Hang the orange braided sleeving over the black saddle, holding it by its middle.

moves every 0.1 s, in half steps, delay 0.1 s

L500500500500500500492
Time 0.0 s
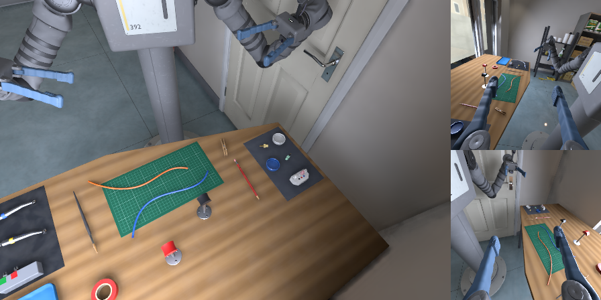C557 R403623372592538511523471407124e329664413 L527612414417519447446498584124e558671486

L489508491
L473520475501502497484
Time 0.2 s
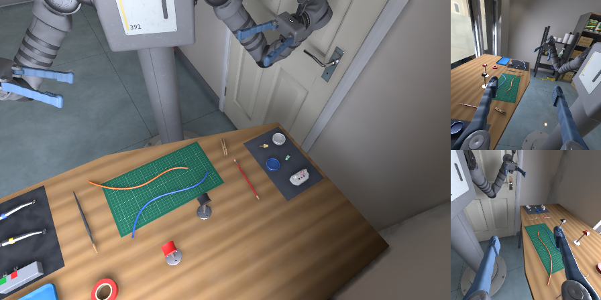C557 R403623372592538511523471407124e329664413 L527613413417519447446498584122e558671486

L450536455503502495500
L435546438504504492492
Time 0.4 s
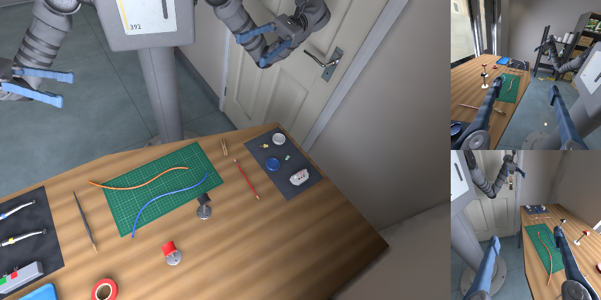C557 R403623372592538511523471407124e329664413 L524614411417520448447498584108e558671486

L421552428505504490500e482512464
L415554420505504488493e483512453
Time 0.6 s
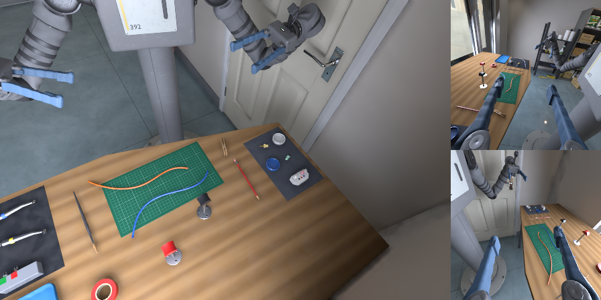C557 R403623372592538511524471407124e329664413 L517619405417523450448498585100e556672483

L411554414505504488500e482510447
L408554413505504488492e482508443
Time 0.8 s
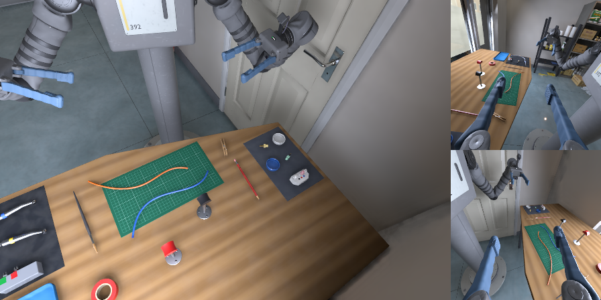C557 R403623372592538511524471407124e329664413 L510624398417526451449499586093e555673479

L408554413505504490500e481506439
L408552413505504490492e477506434
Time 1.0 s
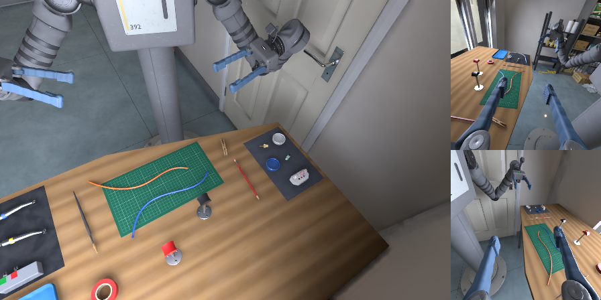C557 R403623372592538511524471407124e329664413 L503628391417530453450499587085e553674474

L408552413505504490500e474504430
L408552411505504488492e471502425
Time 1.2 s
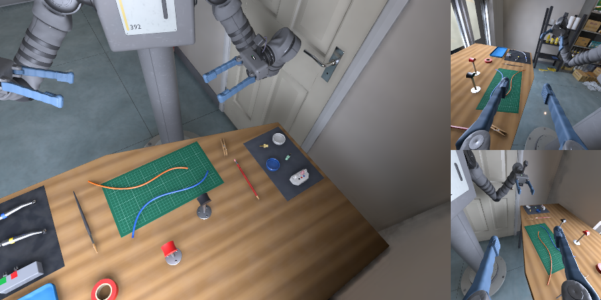C557 R403623372592538511524471407124e329664413 L497631386417532454452499587077e552674471

L408552411503504489500e466502425
L408554411503502489492e462500424
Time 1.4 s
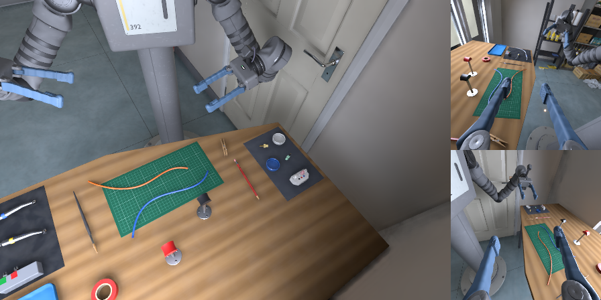C557 R403623372592538511524471407124e329664413 L488637377417536457453499588069e549674462

L408554413505502488500e458500425
L408554413505502488492e454498424
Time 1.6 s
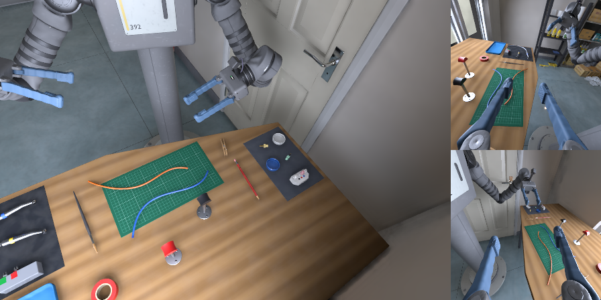C557 R403623372592538511524471407124e329664413 L480641369418538458454500589061e545674455

L408556413505504488500e452496425
L409558415505504488493e448494428
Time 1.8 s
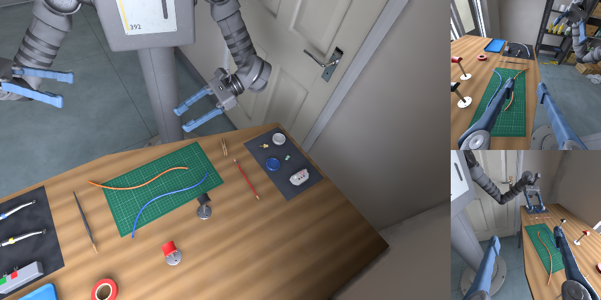C557 R403623372592538511524471407124e329664413 L473645362419542460455500589053e542674449

L411562414505504488500e445492431
L411566416505504488492e442492434
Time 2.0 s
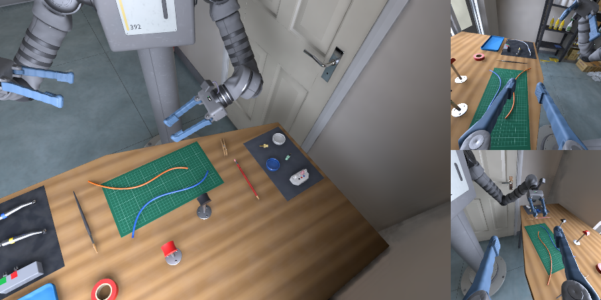C557 R403623372592538511524471407124e329664413 L465650356419545462457500590046e537673443

L414570418505504490500e439492437
L415574420505504490500e436490442
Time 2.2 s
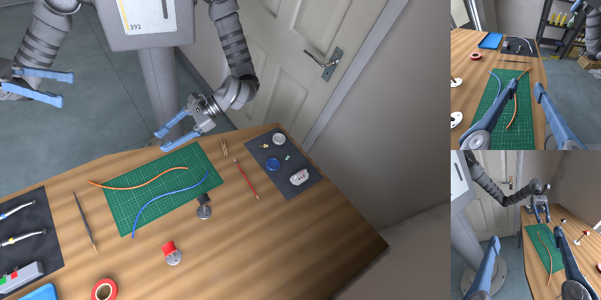C557 R403623372592538511524471407124e329664413 L458656349420548464458500591038e532672438

L418580425503502489500e436492449
L424588429503502489500e436492455
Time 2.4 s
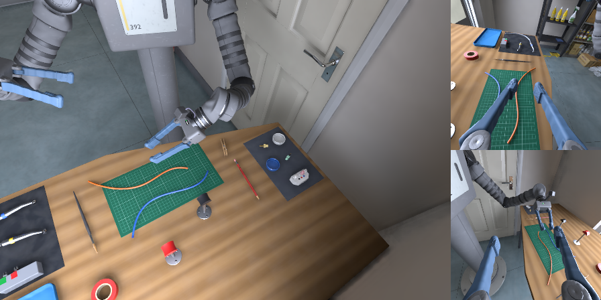C557 R403623372592538511524471407124e329664413 L451662343421550465460499592038e527671433

L434590441503502491500e439496466
L445590452502500493497e445502479
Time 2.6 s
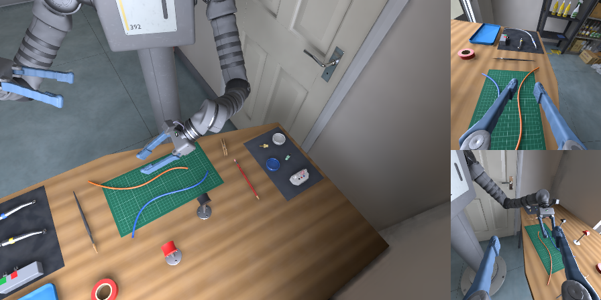C557 R403623372592538511524471407124e329664413 L447667339422552466460500592038e525671431

L458582465e454508493
L472572477e465512502
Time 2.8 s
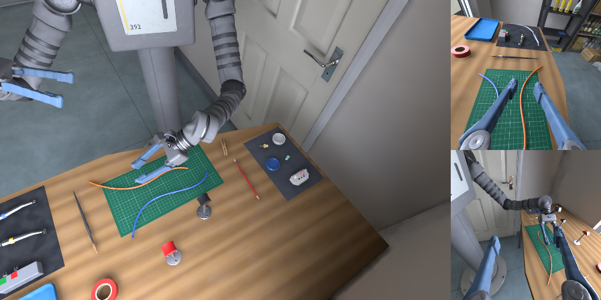C557 R403623372592538511524471407124e329664413 L441676334422554467461500592038e518671429

L484552488
hold
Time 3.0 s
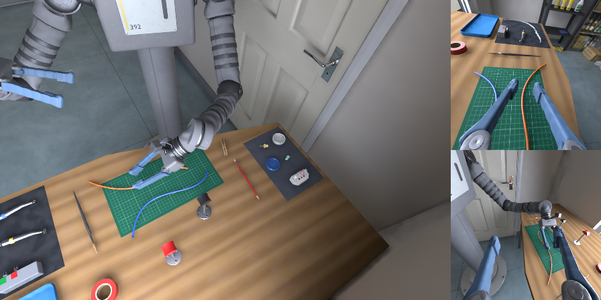C557 R403623372592538511524471407124e329664413 L439681333423554467461500592035e516672429

hold
L501504497500500500500
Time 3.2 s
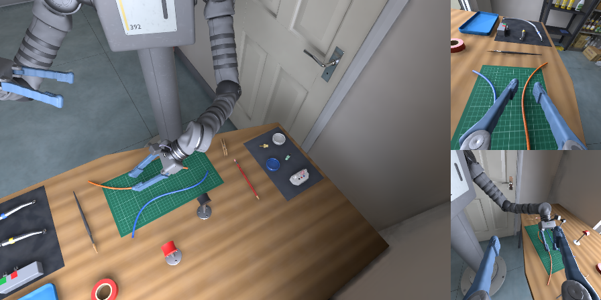C557 R403623372592538511523471407124e329664413 L439682333423554467461500592035e515672429

hold
hold
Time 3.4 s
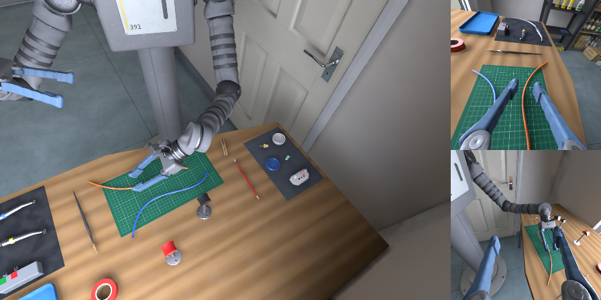C557 R403623372592538511523471407124e329664413 L439683332423554467461500592035e515672429

L500500500
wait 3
L503504501
L503510501500498500500
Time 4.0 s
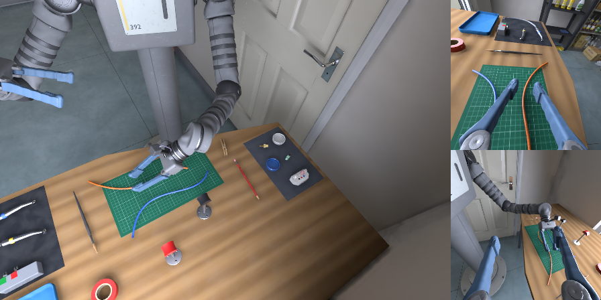C557 R403623372592538511523471407124e329664413 L439683332423554467461500592035e515672429

L504514501
L504514501500496500500
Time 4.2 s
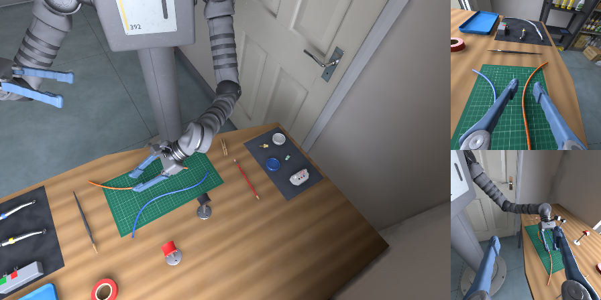C557 R403623372592538511523471407124e329664413 L439684333423554467460500592035e515673430

L504514501
L505514503
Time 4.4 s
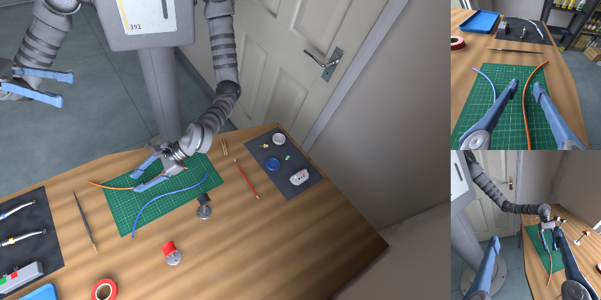C557 R403623372592538511523471407124e329664413 L440685333423554466459500591035e515673431

L504514501500498500500
L503514501
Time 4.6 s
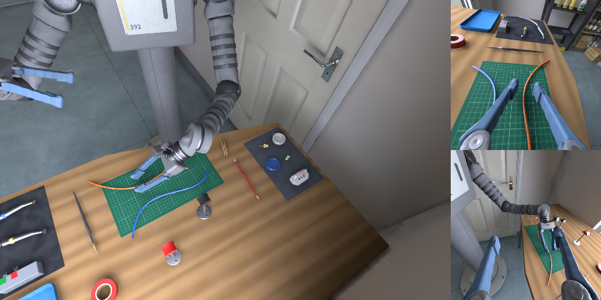C557 R403623372592538511523471407124e329664413 L440686333423554465459500591035e516674432

L500512500
L500512500
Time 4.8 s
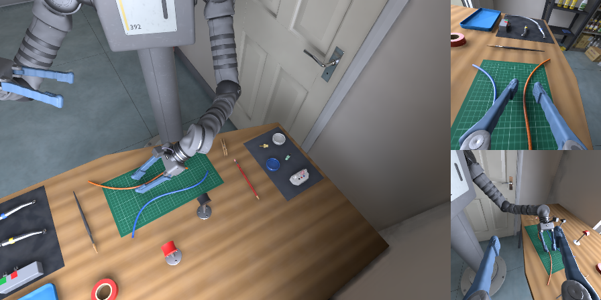C557 R403623372592538511523471407124e329664413 L440687333424554465458500591035e515674432

L500512500
L500512500
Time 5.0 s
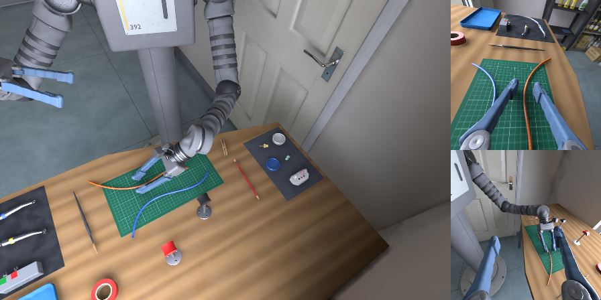C557 R403623372592538511523471407124e329664413 L440688333424554465458500591035e515674432

L500512500
L500514500
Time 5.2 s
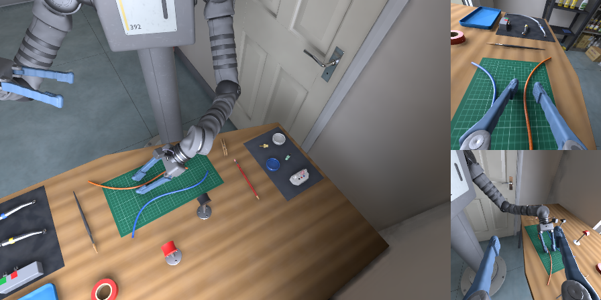C557 R403623372592538511523471407124e329664413 L440689333423554465458500591035e515675432

L500500500
hold
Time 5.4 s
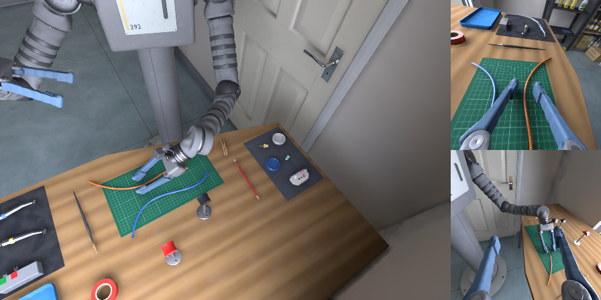C557 R403623372592538511523471407124e329664413 L441689333423554465458500591035e515675433

hold
hold
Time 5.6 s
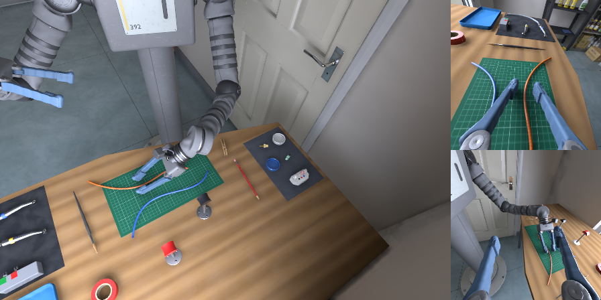C557 R403623372592538511523471407124e329664413 L440689333424554465458500591035e515675432

hold
hold
L500500500500500500465
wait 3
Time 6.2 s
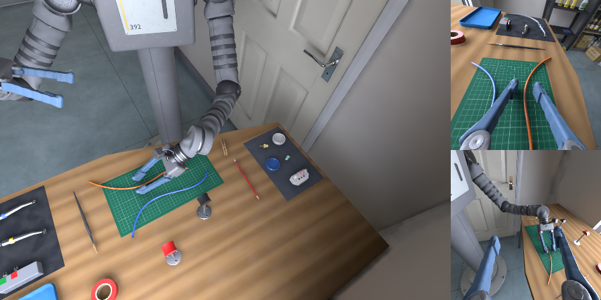C557 R403623372592538511523471407124e329664413 L440689333424554465458500591035e515674432

hold
hold
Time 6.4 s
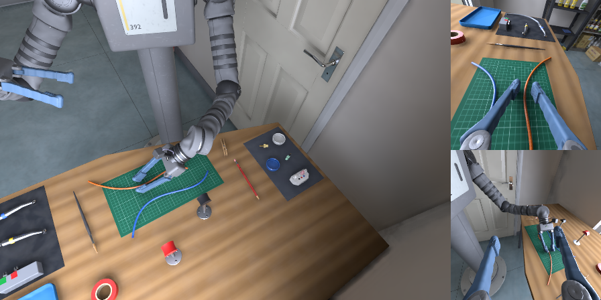C557 R403623372592538511523471407124e329664413 L440689333424554465458500591001e515674432

hold
hold
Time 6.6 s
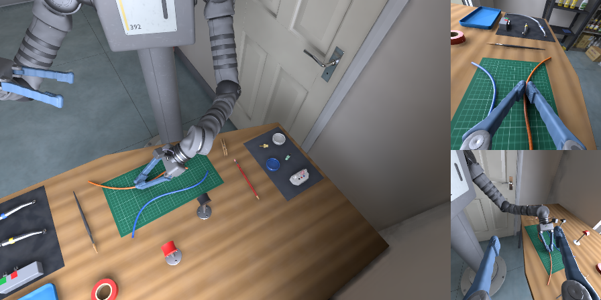C557 R403623372592538511523471407124e329664413 L440688333424554465458500591001e515674432

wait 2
L500482500
L500462500
L504434499
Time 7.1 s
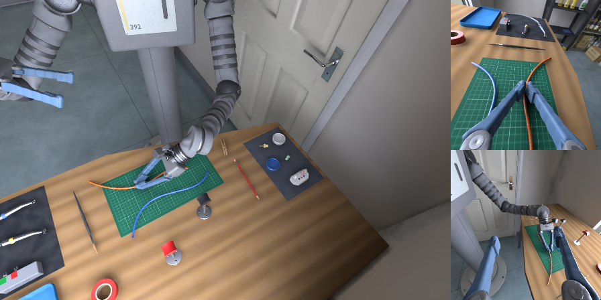C557 R403623372592538511523471407124e329664413 L441687333424554465458500591001e516674432

L509416495
L514394491500498500500e518466465
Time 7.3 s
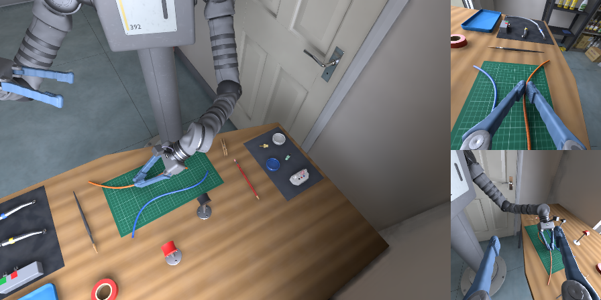C557 R403623372592538511523471407124e329664413 L441682333424554465458500591001e518672430

L520382490500496500500e519460459
L527374487500496500500e522454456
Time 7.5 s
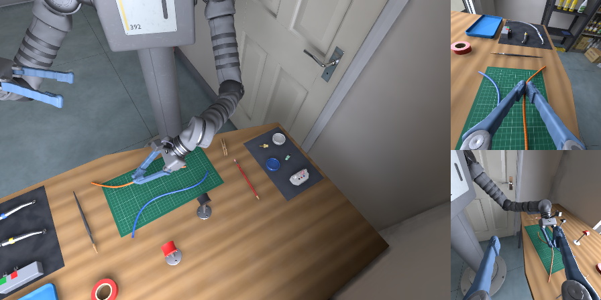C557 R403623372592538511523471407124e329664413 L442673332424554464458500591001e519669427

L531374484500496500500e526446454
L533382484500496500500e526446454
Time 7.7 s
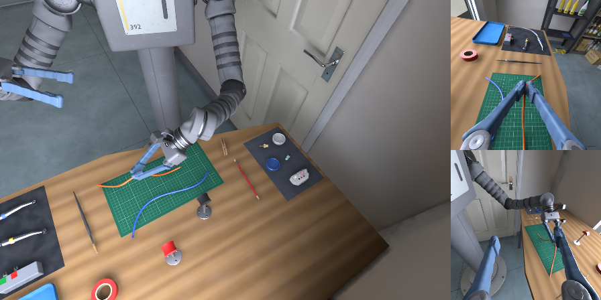C557 R403623372592538511523471407124e329664413 L444663331424554463456500590001e521665423

L531392484500496500500
L527412487500496500500
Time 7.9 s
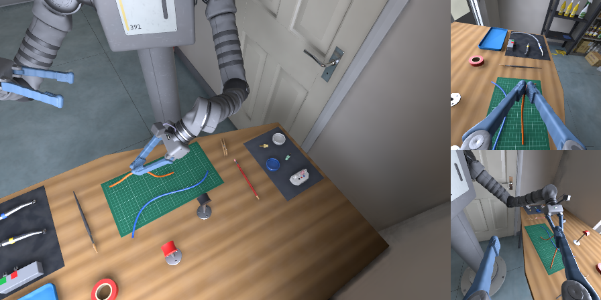C557 R403623372592538511523471407124e329664413 L446656330425554462455500590001e522663421

L522432489
L515458493
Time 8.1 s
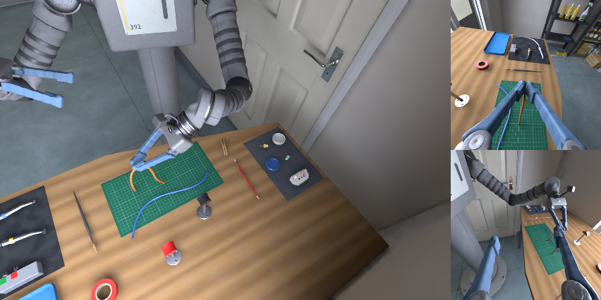C557 R403623372592538511523471407124e329664413 L449646328425554461454500589001e525657417

hold
hold
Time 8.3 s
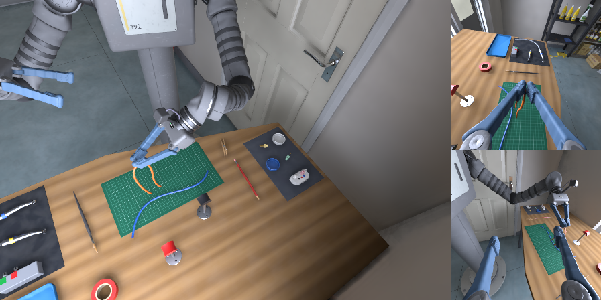C557 R403623372592538511523471407124e329664413 L450642328426554461454500589001e526655416

L500498500
hold
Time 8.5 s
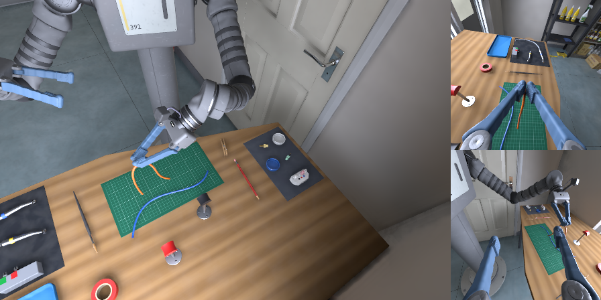C557 R403623372592538511523471407124e329664413 L451642328425554461454500589001e526655416

hold
hold
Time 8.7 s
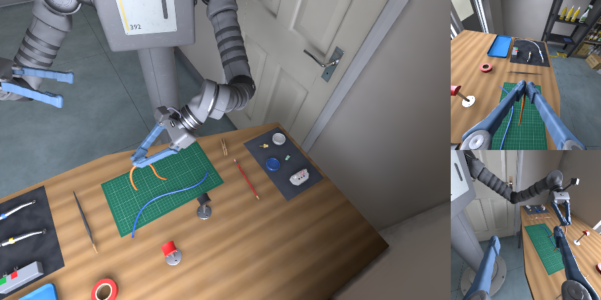C557 R403623372592538511523471407124e329664413 L451642328425554461454500589001e526655416

hold
hold
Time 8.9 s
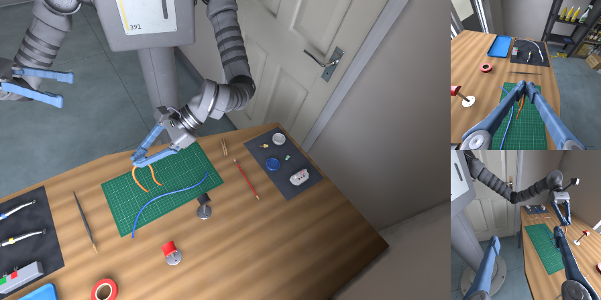C557 R403623372592538511523471407124e329664413 L450642328425554461454500589001e526655416

hold
hold
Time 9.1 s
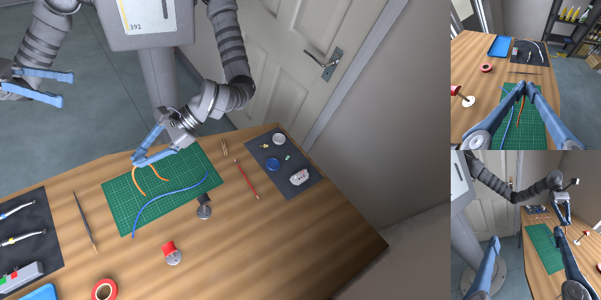C557 R403623372592538511523471407124e329664413 L450642328425554461454500589001e526655416

hold
hold
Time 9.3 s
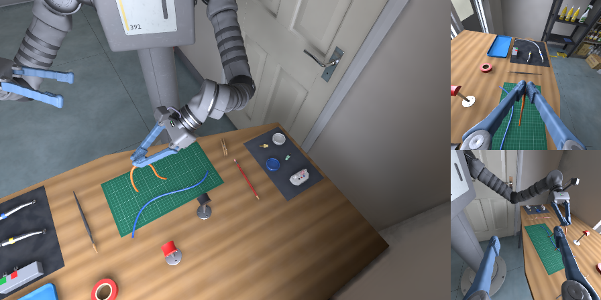C557 R403623372592538511523471407124e329664413 L450642328425554461454500589001e526655416

hold
hold
